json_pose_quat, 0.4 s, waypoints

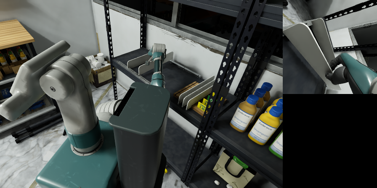R 84 -905 742, -28 -54 -79, 84 -54 7, 0, tips 15 39 124, 24 52 126, 7 53 125, -10 43 56, -22 42 51. Base. Camera -159 205 1360, 23 -73 -64, -95 -32 1
{"arm": {"position": [0.084, -0.905, 0.742], "rotation": [0.183, 0.835, 0.445, -0.267], "gripper": 0.000, "thumb": [0.015, 0.039, 0.124], "index": [0.024, 0.052, 0.126], "middle": [0.007, 0.053, 0.125], "ring": [-0.010, 0.043, 0.056], "little": [-0.022, 0.042, 0.051]}, "base": [0.000, 0.000, 0.000]}

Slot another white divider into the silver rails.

{"arm": {"position": [0.085, -0.902, 0.732], "thumb": [0.017, 0.055, 0.118], "index": [0.021, 0.043, 0.122], "middle": [0.006, 0.047, 0.122], "ring": [-0.010, 0.044, 0.056], "little": [-0.021, 0.042, 0.051]}}
